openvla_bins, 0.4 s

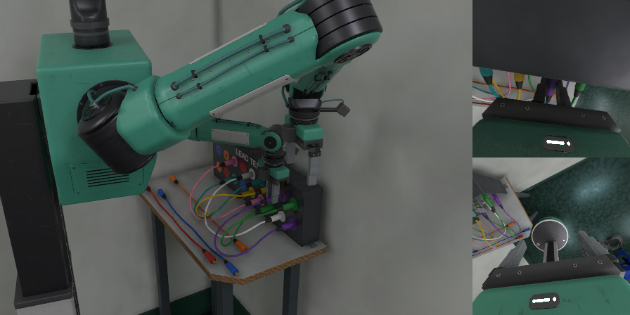R 152 26 1169, 0 91 42, 31 40 -86, 110. L 116 130 1604, -1 91 42, 50 36 -78, 20. Base. Camera 1738, 0 -91 -42

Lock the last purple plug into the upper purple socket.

128 128 128 128 128 128 255 129 128 129 128 128 128 1 128 128 128
